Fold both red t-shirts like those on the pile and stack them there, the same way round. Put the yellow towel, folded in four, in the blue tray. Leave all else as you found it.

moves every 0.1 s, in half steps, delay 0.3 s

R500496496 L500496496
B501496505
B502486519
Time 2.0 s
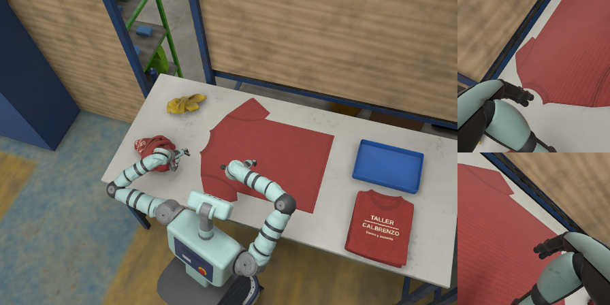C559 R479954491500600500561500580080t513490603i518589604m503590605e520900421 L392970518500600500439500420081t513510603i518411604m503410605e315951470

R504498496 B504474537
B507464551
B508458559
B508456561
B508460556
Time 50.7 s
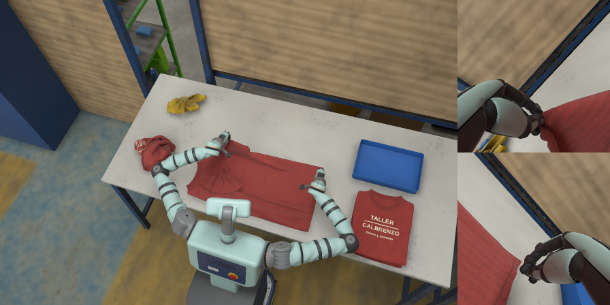C559 R571993500511595529533469589000t513547602i522542602m503542603e589956397 L452969547510595529468531410000t515457601i519452606m504465601e370949492

hold
Ri500499500
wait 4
R500496498498500500500m499502501
R500496500t495493502i499499499m499503501
R498498500496500502500t495487504i500505501m499507502
R498498500494500504500i500506501m499506501
R500496502494500502500t496482503i501511501m499511502
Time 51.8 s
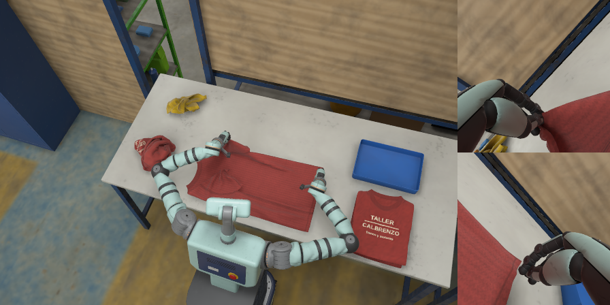C559 R572993500511595528532470590000t513545602i522541603m503541604e589956397 L452969547510595529468531410000t515456601i519451607m504465601e370949492

R500496502494500502500t496490502i501505501m499503501
R500498502494500502500t499490501i499505501m501505501
R500498504496500502500t501497500i498501501m501501500
R500498506496500502500t502492499i498505500m501507500
R500498506494500502500t502500499i499500501m501500500
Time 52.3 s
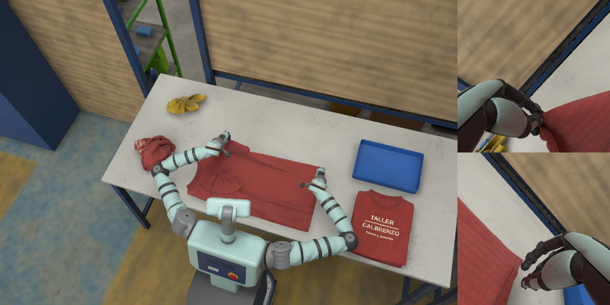C559 R572993501508597523533476591005t508531606i523549603m502549605e588956400 L452969547510595529468531410000t515456601i519451607m504465601e370949492

R502500506494500502500t502495499i499505500m500505500
R502500506494500502500t502499500i498501501m500501500
R502500508494500502500t501493500i499507500m500507500
R500502508494500504500t501498500i499502501m500502500
R502502508494500504500t501493499i499506500m500506500
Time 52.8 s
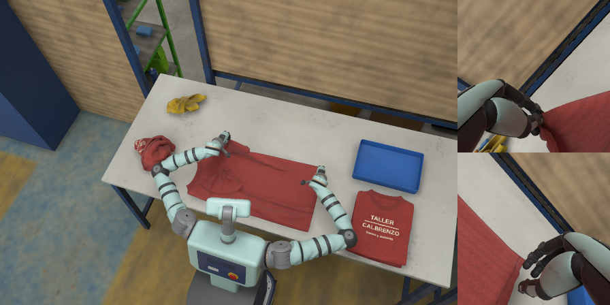C559 R572994502507598518533481592012t510527605i520552605m503552605e588956402 L452969547510595529468531410000t515456601i519451607m504465601e370949492

R501502510496500502500t501499499i499501500m500501500
R501502510496500502500t501494499i499506500m500506500
R503504510494500502500t501498500i499502500m501501500
R501510514492500502500t500493500i499507500m501507500
R501518516488500503500t500497500i500502500m500502500
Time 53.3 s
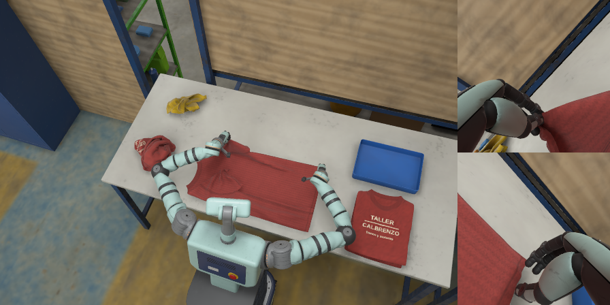C559 R573995505504599512534487593025t512520604i518558605m503559605e587957406 L452969547510595529468531410000t515456601i519451607m504465601e370949492

R503528514488500505500t500493500i500507500m500507500
R503532510490500503500t500489500i500510500m500510500
R502528504494500502500
R498518500
R498508496
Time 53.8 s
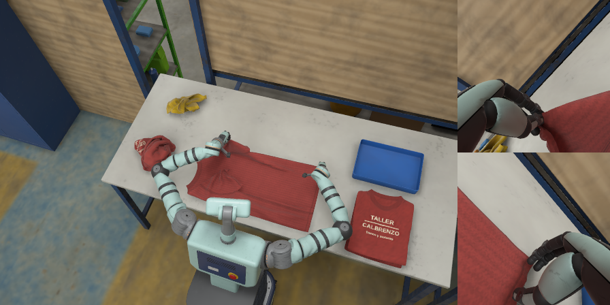C559 R574999509500600502534498594039t512514604i518565605m503565605e583960414 L452969547510595529468531410000t515456601i519451607m504465601e370949492

Rm500503500
Ri500501500
Rt501499500m500502501
hold
R500502498
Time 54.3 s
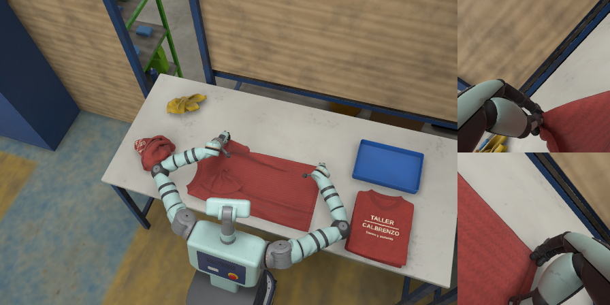C559 R574999510500600500534499594055t512505604i518573605m503573605e583961414 L452969546510595529468531410000t515456601i519451607m504465601e370949492

hold
Rt500502500i500499500m500500501
R498502496t500508500i500495500m500498500
R498502494t501513500i500492500m500496500e500496502
R498502492t501515499i500490500m500494500
R498502492t501514499i500491500m500494500
R498502492t501512498i500491499m500493500
R498502492t500510498i500491499m500493500
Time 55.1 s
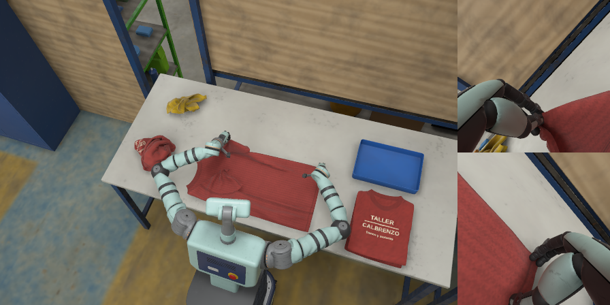C559 R573999509500600500534499594045t513512604i518569605m503571605e583960414 L452969547510595529468531410000t515456601i519451607m504465601e370949492

R498502494m500493500
R498502494t500506499i500494499m500494500
R496502492i500495499m500495500
R497502490t500505499i500495499m500496500
Rt500505499i500495499m500496500
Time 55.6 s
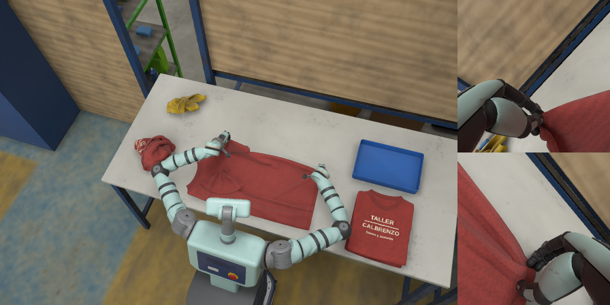C559 R573999508500600501534499594022t514526602i517558604m503562604e584960413 L452969547510595529468531410000t515456601i519451607m504465601e370949492

R498500492t500505499i500495499m500497500
R498500492m500497500
R498500492t500504499i500496499
R498500492t500504499m500498500
R498500492
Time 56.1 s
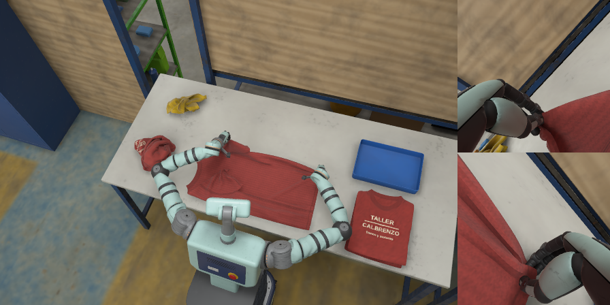C559 R572999507500600500534500594010t514531602i517553603m503555604e584960412 L452969547510595529468531410000t515456601i519451607m504465601e370949492

Ri500496500
Rt500504500m500499501
Rt500504499
Ri500495499m500498500
Rt500503499i500496499m500498500
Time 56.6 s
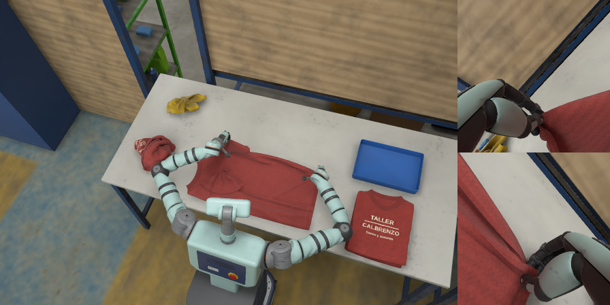C559 R572999506500600500534500594006t514533601i518551603m504552603e585959411 L452969547510595529468531410000t515456601i519451607m504465601e370949492

Rt500505499i500495499m500498500
Rm500498500
Rt500506498i499494498m500498500
Rm500498500
Rt500507498m500498500
Ri500494498
hold
Ri500493498m500498499
Rm500497499
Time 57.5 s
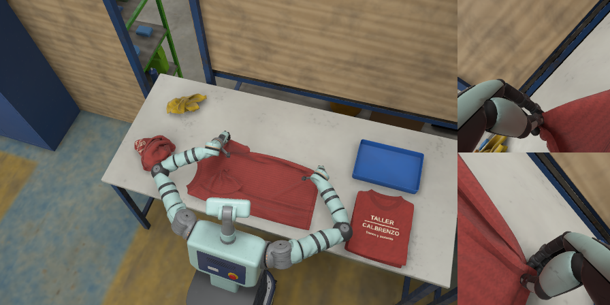C559 R572999506500600500534500594003t514534603i517549604m503550604e585959411 L452969547510595529468531410000t515456601i519451607m504465601e370949492

R500492496502500498500
R500482494508500496500
R499470490514500495500t500508497
R497462484516500495500i500493498
R495462480520500493500
R493464478523500491500 L498496498
R493472480518500493500
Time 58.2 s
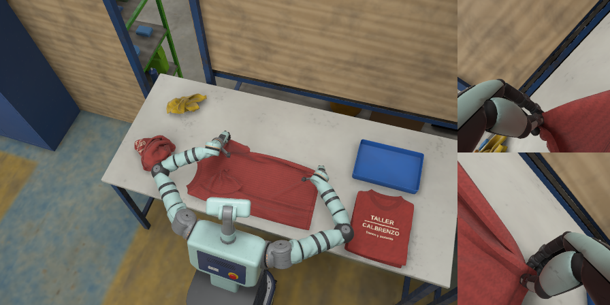C559 R572999505502600506534493594002t514534603i517549604m503549604e586958408 L452969547510595529468531410000t515456601i519451607m504465601e370949492

R495482484514500495500m500497499
R497490490
hold
R498496498t500509497
hold
